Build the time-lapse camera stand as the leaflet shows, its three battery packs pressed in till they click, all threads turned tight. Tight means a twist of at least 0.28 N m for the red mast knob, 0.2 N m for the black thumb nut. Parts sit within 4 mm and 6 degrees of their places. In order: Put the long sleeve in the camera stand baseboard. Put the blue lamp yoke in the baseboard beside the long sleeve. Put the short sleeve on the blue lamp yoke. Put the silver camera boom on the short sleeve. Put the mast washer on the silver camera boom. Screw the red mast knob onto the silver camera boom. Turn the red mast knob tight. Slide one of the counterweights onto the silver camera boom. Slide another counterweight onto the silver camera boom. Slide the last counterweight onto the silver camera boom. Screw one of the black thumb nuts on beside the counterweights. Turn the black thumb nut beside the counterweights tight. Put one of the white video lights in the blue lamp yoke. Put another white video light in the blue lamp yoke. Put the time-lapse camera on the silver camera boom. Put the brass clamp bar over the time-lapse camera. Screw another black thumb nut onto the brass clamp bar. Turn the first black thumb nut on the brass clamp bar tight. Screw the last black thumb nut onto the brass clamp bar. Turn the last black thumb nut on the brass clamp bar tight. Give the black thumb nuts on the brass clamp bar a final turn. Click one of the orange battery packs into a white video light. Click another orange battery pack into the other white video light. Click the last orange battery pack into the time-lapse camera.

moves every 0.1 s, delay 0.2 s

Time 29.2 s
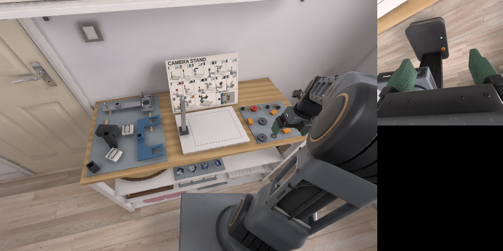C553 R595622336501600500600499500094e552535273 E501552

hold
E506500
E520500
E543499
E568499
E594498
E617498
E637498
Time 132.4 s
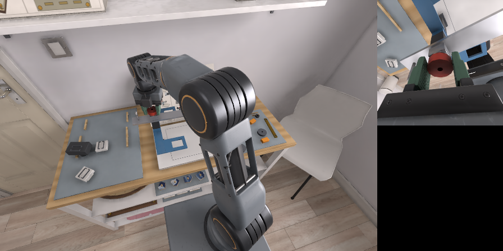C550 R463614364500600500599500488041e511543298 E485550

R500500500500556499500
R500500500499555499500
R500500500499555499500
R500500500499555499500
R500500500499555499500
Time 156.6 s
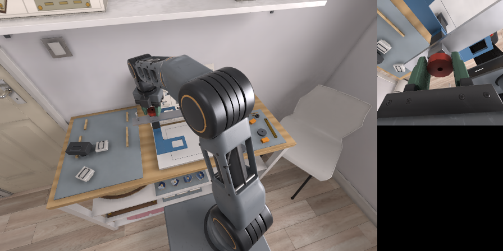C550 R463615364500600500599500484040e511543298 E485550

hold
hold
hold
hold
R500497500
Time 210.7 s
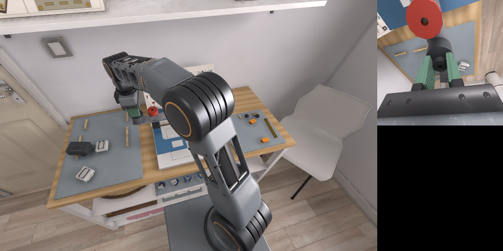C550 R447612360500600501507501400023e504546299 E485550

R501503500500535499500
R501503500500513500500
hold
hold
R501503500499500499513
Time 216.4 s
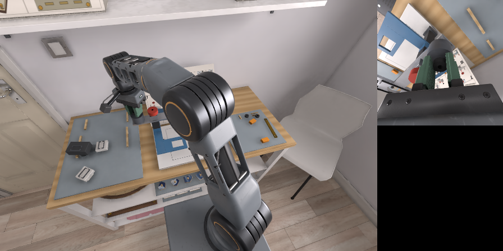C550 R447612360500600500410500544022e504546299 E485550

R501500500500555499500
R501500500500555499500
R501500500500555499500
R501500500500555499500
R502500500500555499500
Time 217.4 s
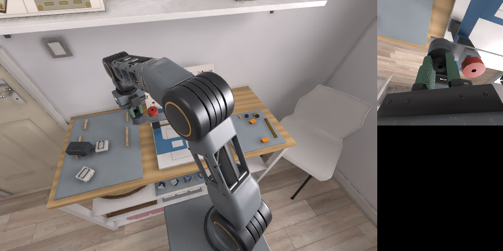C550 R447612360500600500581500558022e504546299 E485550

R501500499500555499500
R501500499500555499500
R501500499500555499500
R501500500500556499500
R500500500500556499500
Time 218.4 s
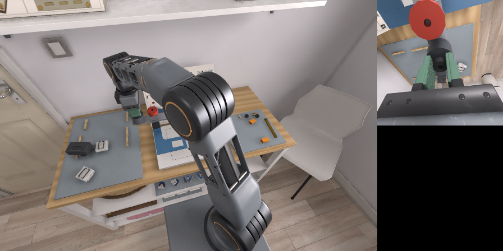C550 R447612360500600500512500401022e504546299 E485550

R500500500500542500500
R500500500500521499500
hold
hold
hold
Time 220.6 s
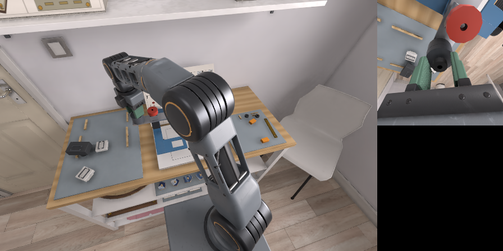C550 R447612360500600501584500446036e504546299 E485550

R501500500500445500500
R500500500500445500500
R500500500500445500500
R500500500500445500500
R500500500499445500500
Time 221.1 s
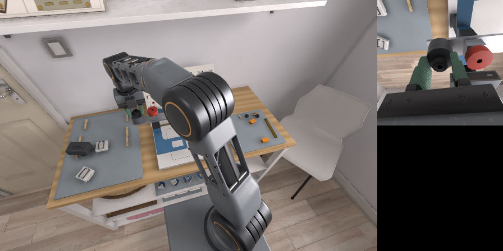C550 R447612360500600500590500545036e504546299 E485550

R500500500499445500500
R500500500500445501500
R500499500500445501500
R501500500500445500500
R500500500500445500500
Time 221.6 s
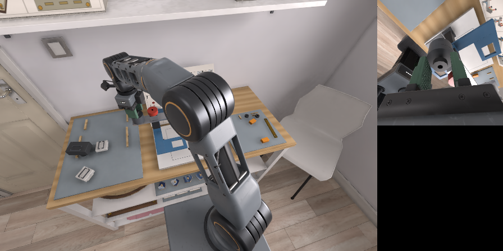C550 R447612360500600500507500600036e504546299 E485550

R500500500500445500500
R500500500500446500500
R500500500500446500500
R500500500499445501500
R500500500499444501500
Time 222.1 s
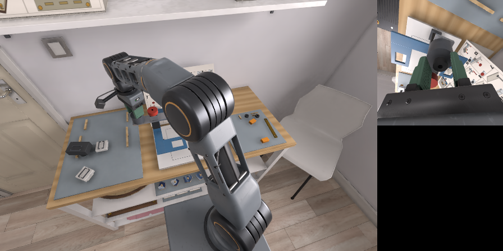C550 R447612360500600501418500558036e504546299 E485550

R501500500500445500500
R500500500500445500500
R500500500500458501500
R500500500500480501500
R501499500500495500500
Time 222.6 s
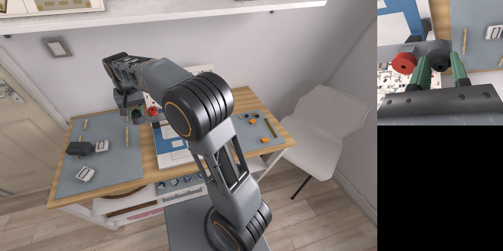C550 R447612360500600500408500461036e504546299 E485550

hold
hold
R500500500500500500479
hold
hold
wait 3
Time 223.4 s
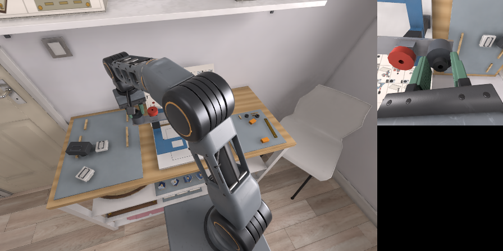C550 R448612360500600500413500452036e504546299 E485550

hold
hold
R500500500500512500500
R500500500500534500500
R500500500500550500500
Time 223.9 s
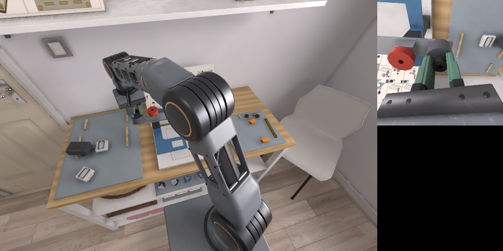C550 R447612360500600500411500454024e504546299 E485550

R500500500500555499500
R501500501500555499500
R501500500500555499500
R501500500500555499500
R501500500500555499500
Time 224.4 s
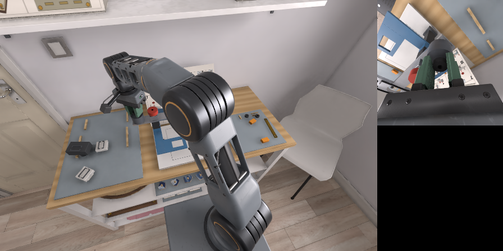C550 R447612360500600500410500544024e504546299 E485550

R501500500500555499500
R501500500500555499500
R501500500500555499500
R501500500500555499500
R501500500500555499500
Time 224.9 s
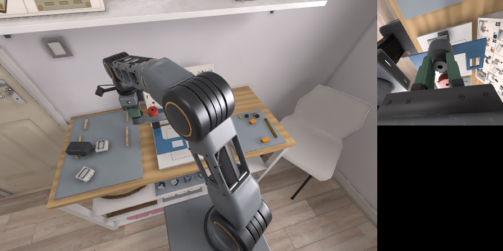C550 R447612360500600501492499600024e504546299 E485550

R501500500500555499500
R501500500500555499500
R501500500500555500500
R501500500500555500500
R501500499500555499500
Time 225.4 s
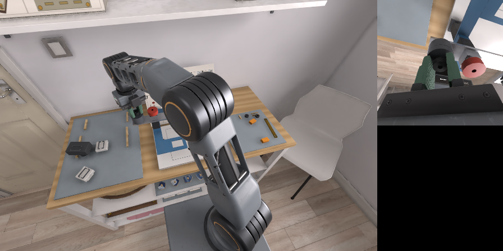C550 R447612360500600500581500558024e504546299 E485550

R501500499500555499500
R501500499500555499500
R501500500500555499500
R500500500500555499500
R500500500500555499500
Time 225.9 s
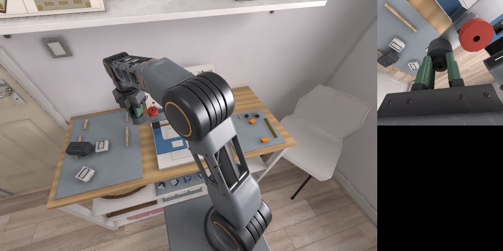C550 R447612360500600500592500460024e504546299 E485550

R500500500500555499500
R500500500500555499500
R500500500500555500500
R500500500500555500500
R500500500500555499500
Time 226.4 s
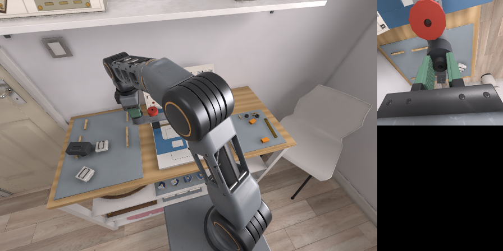C550 R447612360500600500513500401024e504546299 E485550

R500500500500543499500
R500500500500521500500
hold
hold
R500500500500500500513
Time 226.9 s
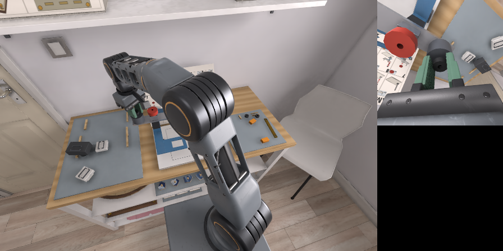C550 R447612360500600500445500416024e504546299 E485550

hold
hold
hold
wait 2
R500500500500496500500
R500500500500477500500
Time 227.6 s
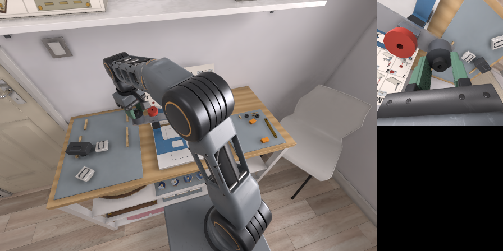C550 R447612360500600500445500416037e504546299 E485550

R500500500500457500500
R500500500500447500500
R500500500500445501500
R500500500500445501500
R501500500500445500500
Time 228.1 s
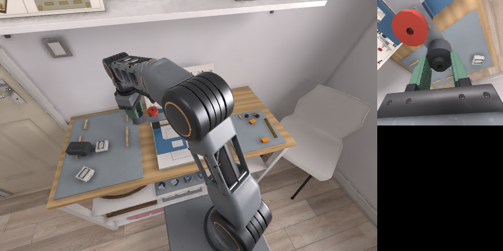C550 R447612360500600500496500400037e504546299 E485550

R500500500500445500500
R500500500499445500500
R500500500499445500500
R500500501500445501500
R500500500500445501500
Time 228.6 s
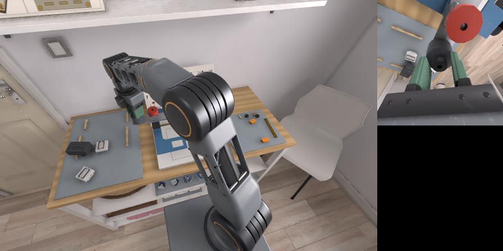C550 R447612360500600500584500446037e504546299 E485550

R501500500500445500500
R500500500500445500500
R500500500500445500500
R500500500500445500500
R500500500499445500500
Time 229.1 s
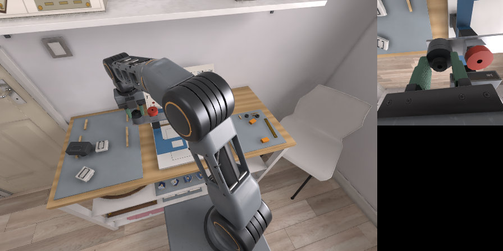C550 R447612360500600501589500545037e504546299 E485550

R500500500499445500500
R500500500500445501500
R500500500500445501500
R501499500500445500500
R500500500500445500500
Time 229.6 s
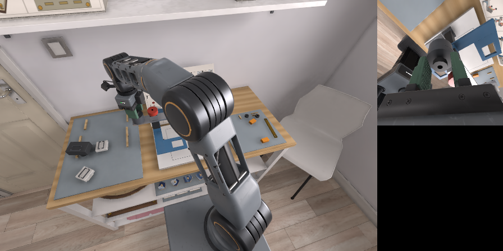C550 R447612360500600500507500600037e504546299 E485550

R500500500500445500500
R500500500500445500500
R500500500500445501500
R500500500499445501500
R500500500500446500500
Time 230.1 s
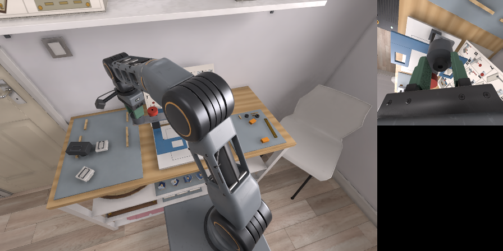C550 R447612360500600501418500557037e504546299 E485550

R500500500500445500500
R500500500500449500500
R501500500500468500500
hold
R500499500500498500500
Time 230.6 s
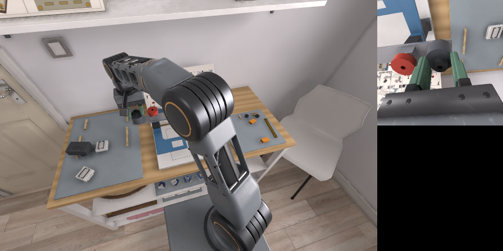C550 R447612360500600500408501461037e504546299 E485550

hold
hold
R500500500500501500479
hold
hold
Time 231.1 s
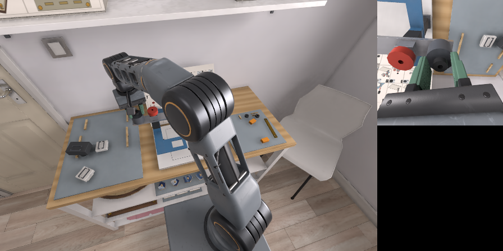C550 R447612360501600501413501451037e504546299 E485550

hold
hold
hold
hold
hold
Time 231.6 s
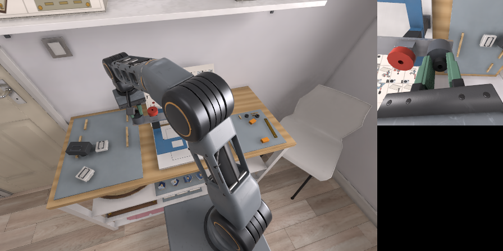C550 R447612360500600501412501452024e504546299 E485550

R500500500500503500500
R500500500500523500490
R500500500500544500500
R501500500500553500500
R501500500500554500500
R501500500500555500500
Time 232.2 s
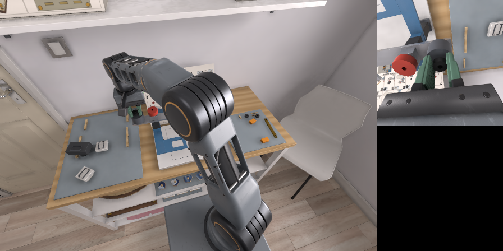C550 R447612360500600500401500484023e504546299 E485550

R501500500500555499500
R501500500500555499500
R501500500500555499500
R501500500500555499500
R501500500500555499500
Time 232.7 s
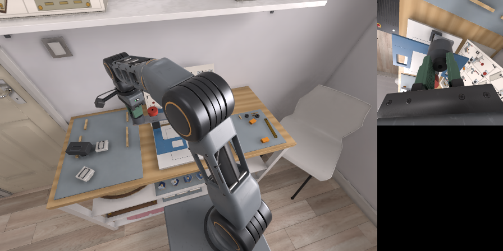C550 R447612360500600500435500576023e504546299 E485550

R501500500500555499500
R501500500500555499500
R501500500500555499500
R501500500500555499500
R501500500501555499500
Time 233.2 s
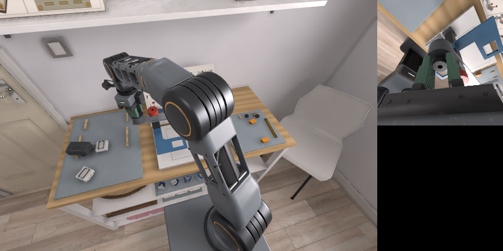C550 R447612360500600500532500595023e504546299 E485550

R501500500501556499500
R501500500500556499500
R501500500500555500500
R501500500500555499500
R501500500500555499500
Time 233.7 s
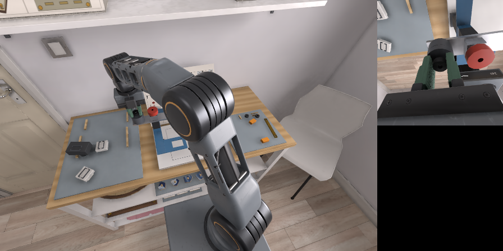C550 R447612360500600500598500520023e504546299 E485550

R500500500500555499500
R500500500500555499500
R500500500500555499500
R500500500500555499500
R500500500500555500500
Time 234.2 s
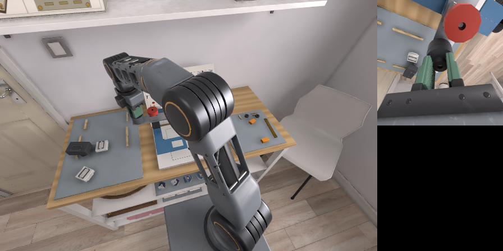C550 R447612360500600500568500426023e504546299 E485550

R500500500500555500500
R500500500500555499500
R500500500500551499500
R500500500501532500500
R500500500501512500500
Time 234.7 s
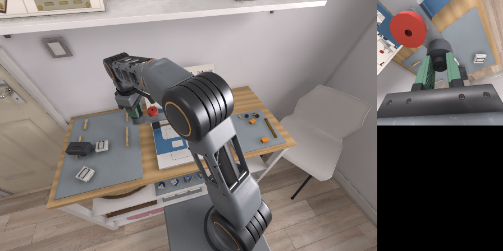C550 R447613360500600500471500404023e504546299 E485550

hold
hold
R500500500500500500513
hold
hold
hold
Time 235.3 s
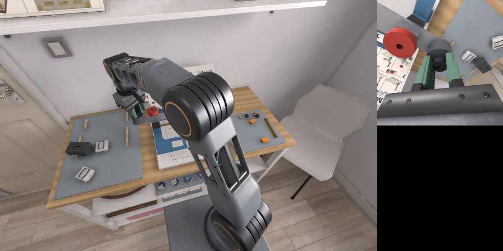C550 R447613360500600500445500416023e504546299 E485550

hold
hold
R501500500500496500500
R501500500500476500500
R500500500500454500500
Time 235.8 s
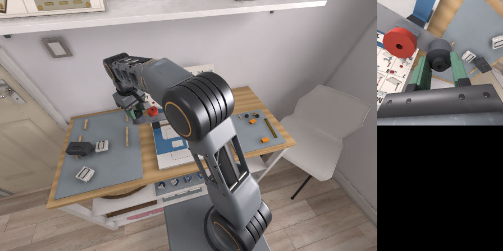C550 R447613360500600500445500416036e504546299 E485550

R500500500500444500500
R500500500500443500500
R500500500500443501500
R500500500499443501500
R500500500499443500500
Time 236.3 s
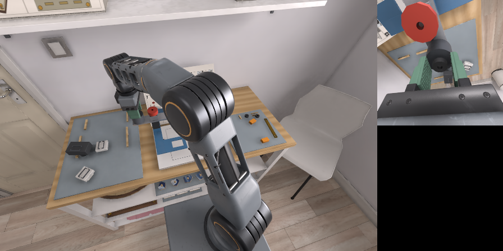C550 R448613360500600501520501402036e504546299 E485550

R500500501500443500500
R500500500500443500500
R500500500500443500500
R500500500500443501500
R500500500499443501500
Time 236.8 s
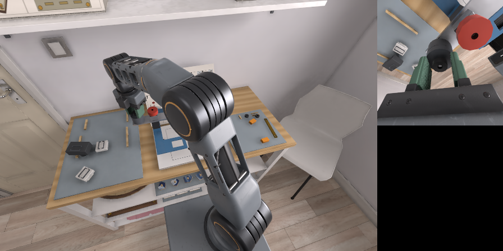C550 R447613360500600500596500471036e504546299 E485550

R501500500500443500500
R500500500500443500500
R500500500500442500500
R500500500500443500500
R500500500500443500500
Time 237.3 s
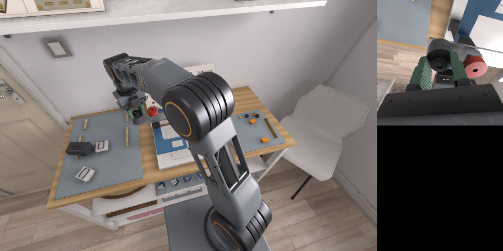C550 R447613360500600500571500570036e504546299 E485550

R500499500499443501500
R500500500499443501500
R500500500500443500500
R500500500500443500500
R500500500500443500500
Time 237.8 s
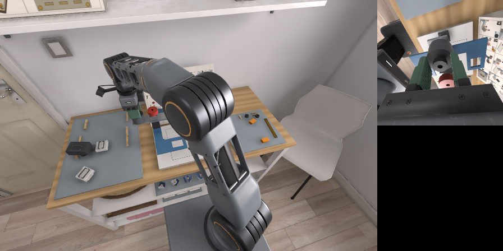C550 R447613360500600500472500596036e504546299 E485550

R501500500500443501500
R500500500500446501500
R500500500500467500500
R500500500500488500500
hold
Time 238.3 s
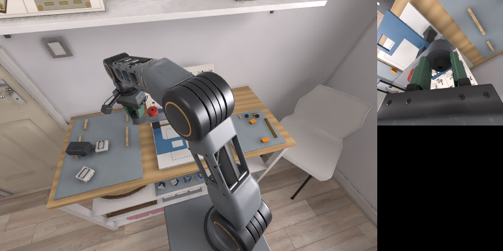C550 R447613360500600500403500523036e504546299 E485550

hold
R500500500500501500479
hold
hold
hold
